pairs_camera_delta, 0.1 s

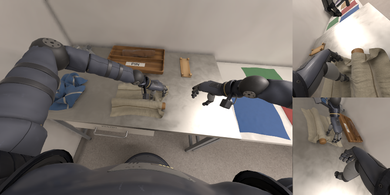R 266 10 568, 0 54 84, -63 -66 42, 44, tips 15 17 124, 21 76 126, 4 76 125, -12 77 121, -27 79 109. L 69 -8 704, 7 52 85, -96 26 -9, 61, tips 14 -10 127, 20 -83 128, 4 -90 126, -13 -94 121, -27 -95 107. Base. Head 6 57. Camera 1466, 0 -54 -84

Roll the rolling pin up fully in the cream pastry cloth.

R: position x=+1 y=-1 z=+2 rotation rx=-0.1 ry=+0.0 rz=+0.0 grip=+1 thumb thumb_x=+0 thumb_y=+0 thumb_z=+0 index index_x=+0 index_y=+0 index_z=+0 middle middle_x=+0 middle_y=+0 middle_z=+0 ring ring_x=+0 ring_y=+0 ring_z=+0 little little_x=+0 little_y=+0 little_z=+0 | L: position x=+3 y=+1 z=+5 rotation rx=-0.5 ry=+0.0 rz=-0.1 grip=-3 thumb thumb_x=+1 thumb_y=-1 thumb_z=-1 index index_x=+0 index_y=-2 index_z=-2 middle middle_x=+0 middle_y=+2 middle_z=-1 ring ring_x=+0 ring_y=+6 ring_z=+0 little little_x=+0 little_y=+3 little_z=+1 | base forward=+0 left=+0 turn_left=+0.0 | head pan=+0.0 tilt=-0.1
